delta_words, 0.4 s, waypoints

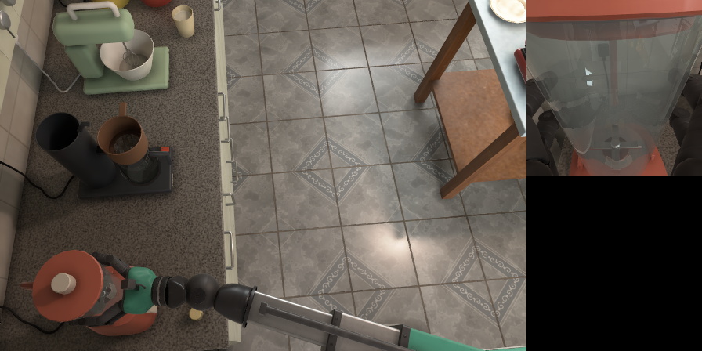R -379 851 103, -100 9 3, 3 0 100, 109, tips 18 -64 147, 18 61 147, -18 58 147, -18 -59 147. Camera 1095, -1 92 39, 100 1 0

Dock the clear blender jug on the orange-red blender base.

R down 11 tipaway 0 close 15t500524502i500465500m500467499r500534500
